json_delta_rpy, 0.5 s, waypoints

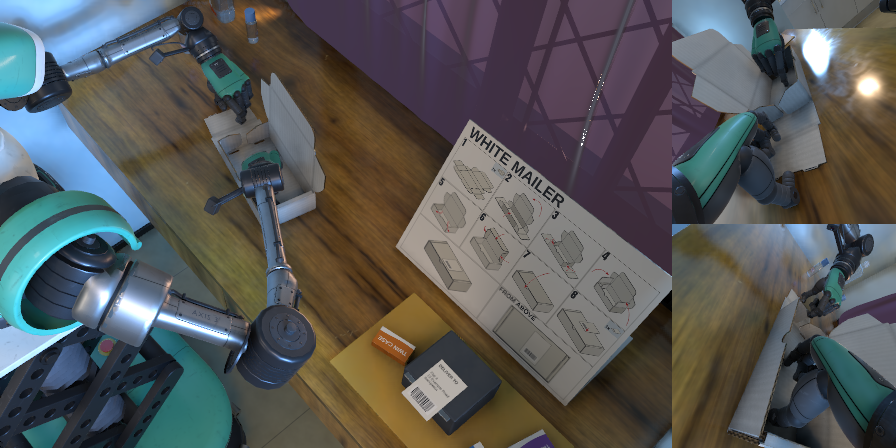R 476 -90 16, 24 -7 -97, 37 93 3, 46, tips 9 3 123, 13 83 125, 6 44 73, -10 40 65, -21 40 58. L 563 122 3, -1 -20 -98, 9 98 -20, 30, tips 15 -16 107, 16 -77 107, 6 -44 74, -10 -40 66, -21 -39 60. Base. Camera -26 -786 1185, 39 39 -84, 70 -71 0

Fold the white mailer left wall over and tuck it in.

{"right": {"position": {"x": -1.0, "y": -2.0, "z": -20.9}, "rotation": {"roll": 0.6, "pitch": 1.2, "yaw": 0.2}, "grip": 0.44, "thumb": {"thumb_x": 6.8, "thumb_y": 4.7, "thumb_z": 1.1}, "index": {"index_x": 2.0, "index_y": 2.9, "index_z": 0.6}, "middle": {"middle_x": 0.0, "middle_y": 0.0, "middle_z": 0.1}, "ring": {"ring_x": -0.1, "ring_y": -0.1, "ring_z": 0.0}, "little": {"little_x": 0.9, "little_y": 0.2, "little_z": -0.7}}, "left": {"position": {"x": -2.0, "y": -12.0, "z": -2.4}, "rotation": {"roll": -0.5, "pitch": 0.6, "yaw": -0.1}, "grip": 0.18, "thumb": {"thumb_x": 2.2, "thumb_y": -2.2, "thumb_z": -0.5}, "index": {"index_x": 0.0, "index_y": 0.3, "index_z": 0.0}, "middle": {"middle_x": 0.0, "middle_y": 0.0, "middle_z": 0.1}, "ring": {"ring_x": -0.1, "ring_y": 0.0, "ring_z": -0.8}, "little": {"little_x": 0.1, "little_y": -0.1, "little_z": 0.0}}, "base": {"forward": 0.1, "left": 0.1, "turn_left": 0.0}}
